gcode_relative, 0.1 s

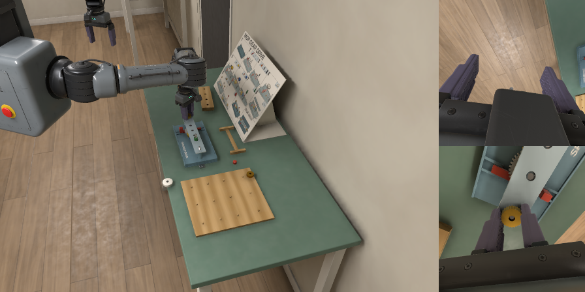R 498 -372 86, 0 -1 -100, -93 36 0, 28. L 530 19 372, 0 0 -100, 0 -100 0, 94. Base. Camera -751 -927 1067, 72 23 -65, 31 -95 0

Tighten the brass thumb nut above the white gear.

T1 G91 G1 X0.0 Y0.0 Z0.0 A-0.1 B-0.2 C-11.5 S0.3
